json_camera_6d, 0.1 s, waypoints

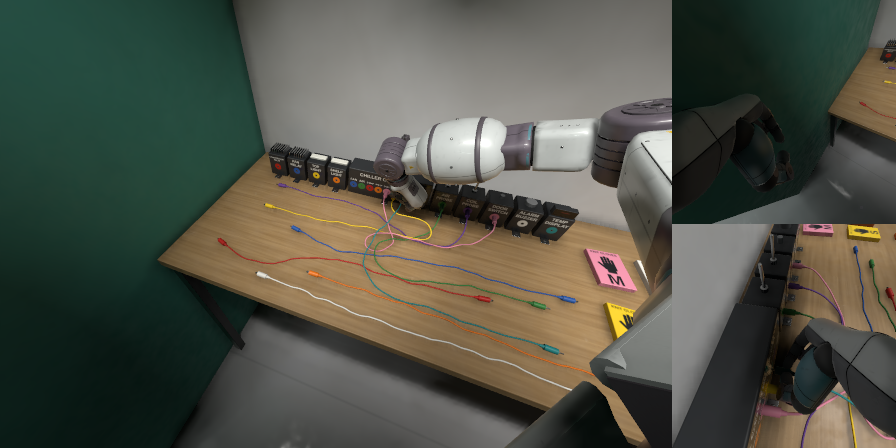R 226 -77 918, -13 20 97, 81 58 -1, 0, tips 23 44 133, 27 70 136, 9 56 79. L -566 64 235, 21 70 68, 61 45 -65, 6, tips 24 -39 133, 26 -78 135, 9 -54 93. Base. Head -27 47. Camera 655, 0 -68 -73
{"right": {"position": [0.226, -0.077, 0.918], "rotation": [0.570, -0.786, 0.238, 0.811, 0.584, -0.015], "gripper": 0.000, "thumb": [0.023, 0.044, 0.133], "index": [0.027, 0.070, 0.136], "middle": [0.009, 0.056, 0.079]}, "left": {"position": [-0.566, 0.064, 0.235], "rotation": [0.767, -0.551, 0.330, 0.606, 0.453, -0.654], "gripper": 0.006, "thumb": [0.024, -0.039, 0.133], "index": [0.026, -0.078, 0.135], "middle": [0.009, -0.054, 0.093]}, "base": [0.000, 0.000, 0.000], "head": [-0.470, 0.821]}

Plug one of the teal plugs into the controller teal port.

{"right": {"position": [0.226, -0.077, 0.919], "rotation": [0.570, -0.785, 0.244, 0.812, 0.584, -0.019], "gripper": 0.000, "thumb": [0.029, 0.069, 0.118], "index": [0.033, 0.046, 0.119], "middle": [0.009, 0.056, 0.079]}, "left": {"position": [-0.566, 0.064, 0.235], "rotation": [0.763, -0.553, 0.334, 0.612, 0.452, -0.649], "gripper": 0.006, "thumb": [0.024, -0.039, 0.134], "index": [0.026, -0.077, 0.136], "middle": [0.009, -0.054, 0.093]}, "base": [0.000, 0.000, 0.000], "head": [-0.460, 0.817]}
